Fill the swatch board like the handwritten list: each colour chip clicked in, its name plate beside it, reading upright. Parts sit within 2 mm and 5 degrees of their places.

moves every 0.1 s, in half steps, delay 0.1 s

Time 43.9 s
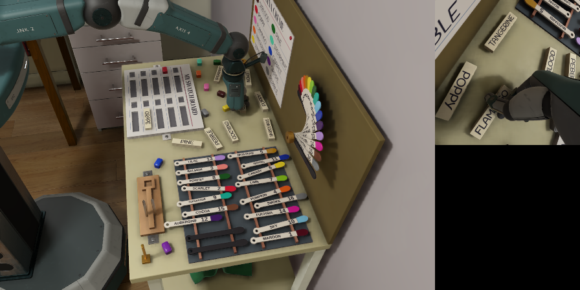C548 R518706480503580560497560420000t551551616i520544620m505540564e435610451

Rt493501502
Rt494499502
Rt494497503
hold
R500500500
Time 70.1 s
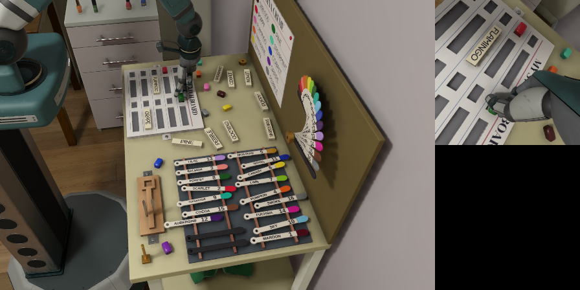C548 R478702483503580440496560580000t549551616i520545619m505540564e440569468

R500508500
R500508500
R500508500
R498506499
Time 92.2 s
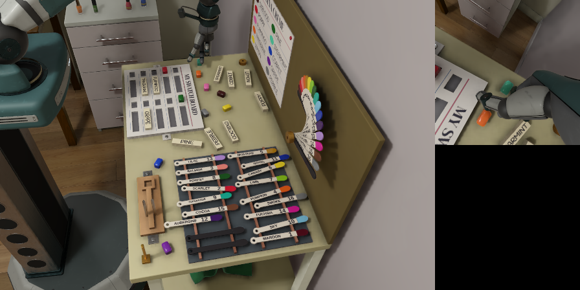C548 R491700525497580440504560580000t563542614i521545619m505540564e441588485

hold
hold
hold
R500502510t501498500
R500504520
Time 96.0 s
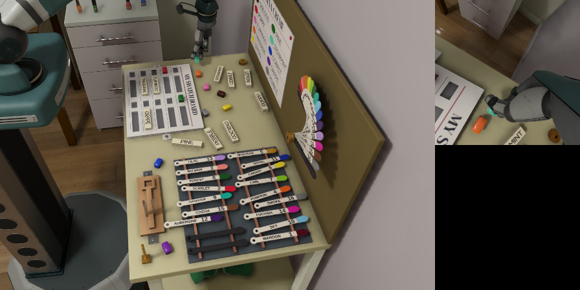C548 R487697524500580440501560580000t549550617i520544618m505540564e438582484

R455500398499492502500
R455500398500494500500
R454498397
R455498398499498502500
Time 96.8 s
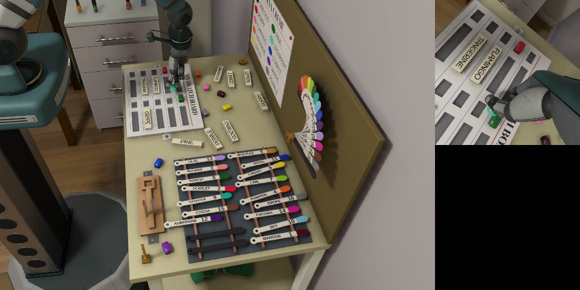C548 R470697484503580440497560580000t549550617i520544618m505540564e435563467

R494524488
R498522496
R500512500
hold
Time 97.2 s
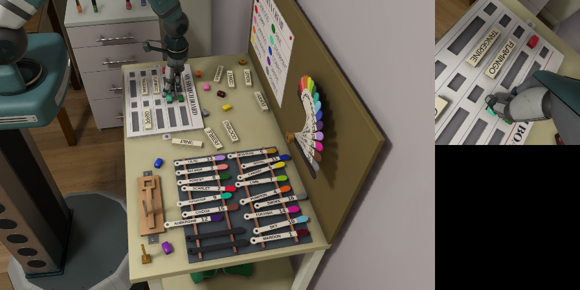C548 R469702481502580440496560580000t549550617i520544618m505540564e437565468

hold
hold
R500506500
R500510500
R500510500
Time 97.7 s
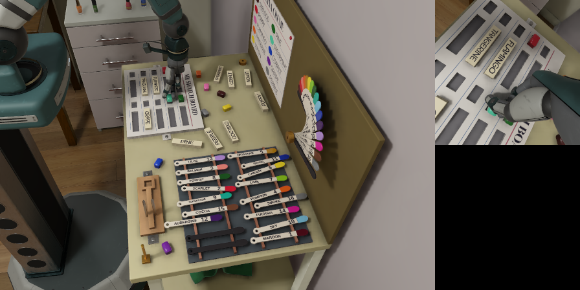C548 R469702482502580440496560580000t549550617i520544618m505540564e437566468

R500508500
R500506500
R500506500
R498504499
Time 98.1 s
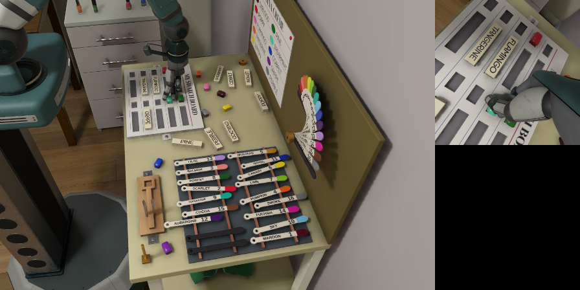C548 R469704482502580440496560580000t549549617i520544618m505540564e438567469

R497502498
hold
R497504498
hold
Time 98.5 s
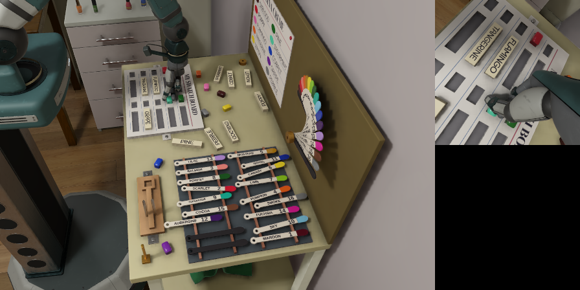C548 R469704482502580440496560580000t549549617i520543618m505540564e438567469

R498504499
hold
hold
Rt505489502i500501500
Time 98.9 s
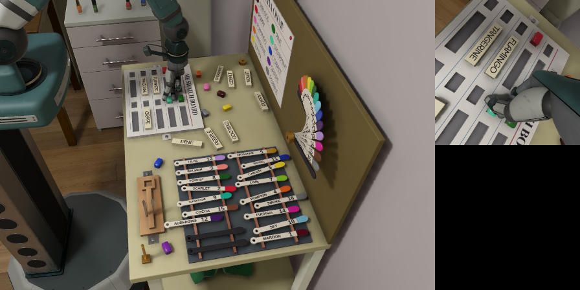C548 R469704482502580440496560580000t549549617i520543617m505540564e438567469

Ri500501500
Rt502489503i500501500
Rt504488502i500501501
R498500499t506492500
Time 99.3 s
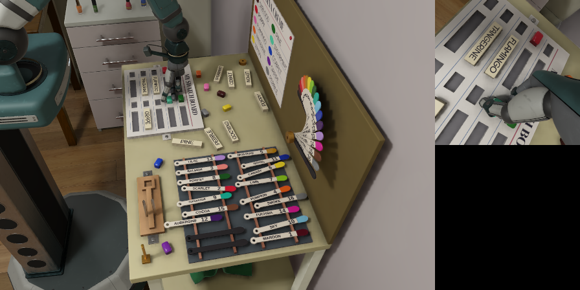C548 R469705482503580440496560580000t553538619i520542616m505540564e438567469

Rt507495499
Rt507498498
Rt507499497
Rt508500497
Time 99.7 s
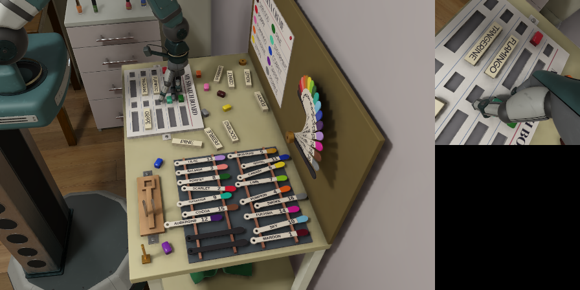C548 R469705482502580440496560580000t562531618i520542617m505540564e438567469

Rt507501496
Rt507501496
Rt507501496
Rt506500496
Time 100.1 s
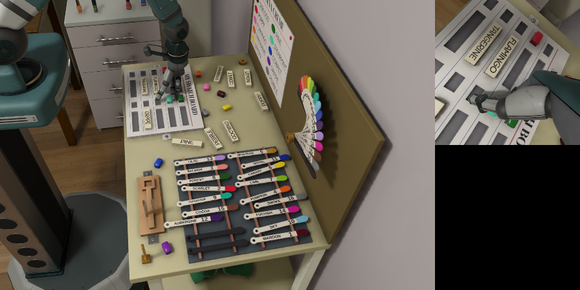C548 R469705482502580440496560580000t571532613i520542617m505540564e438567469

R501500498t504500498
R506496499
R504488501
R504480501t499502501
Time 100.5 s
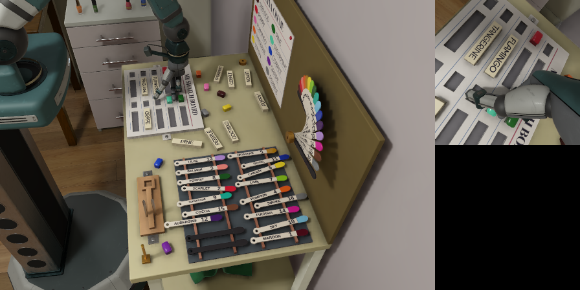C548 R469704482502580440496560580000t576532611i520543617m505540564e438566468

R508476503t493506503
R518476509t490508503
R539486521500502500500t491507502
R562494534500504500500t494505501
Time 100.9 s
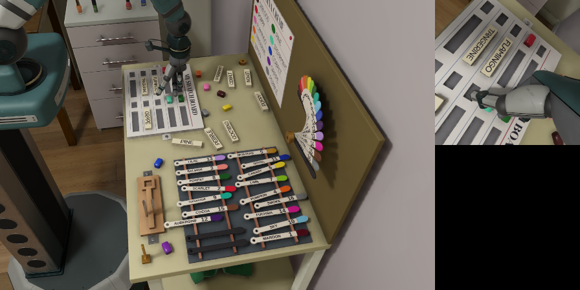C548 R472699483503580440496560580000t568538614i520543617m505540564e437565468

R579500545500506500500
R590500551500506500500t498502500
R594502552500504500500
R594502552501504498500t499501500
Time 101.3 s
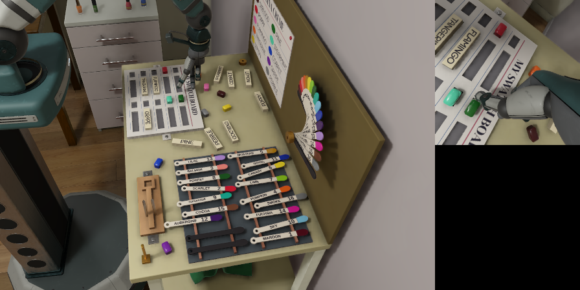C548 R487699491500580440499560580000t564542614i520543617m505540564e442572470

R594500552501506498500
R594500552501506498500
R590500548501504498500
R582500544501504498500
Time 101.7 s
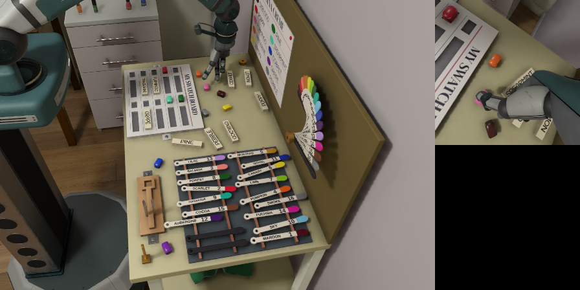C548 R509699503497580439502561580000t563542614i520543617m505540564e451593475

R561500533
R538502520
R518500509
R508500503
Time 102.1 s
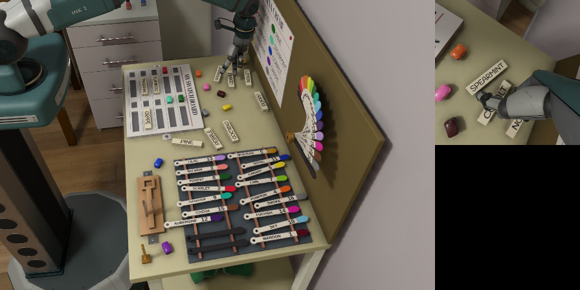C548 R519700509496580440504561579000t563542614i520543617m505540564e454605476

hold
hold
Ri500502502
hold
hold
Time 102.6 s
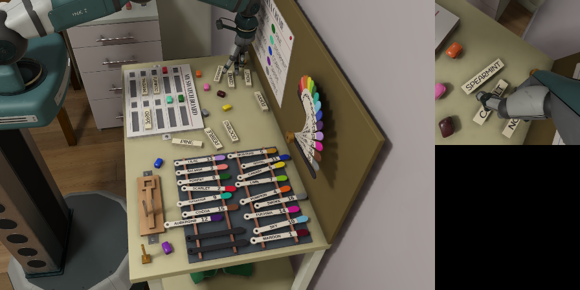C548 R520700510497580440504560580000t563542614i520545619m505540564e454607476

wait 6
R498506499t501498500
R497516500
R499524502
R502526501
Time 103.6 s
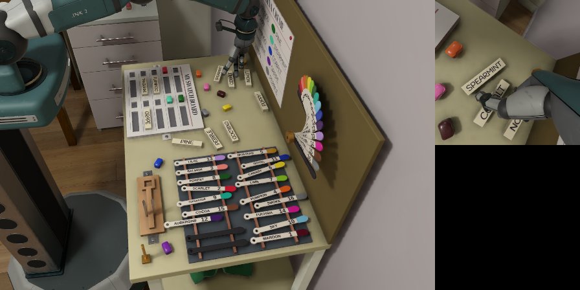C548 R520702510497580440504560580000t564541614i520545619m505540564e454607476

R501524498
R501516498
R500508500
hold
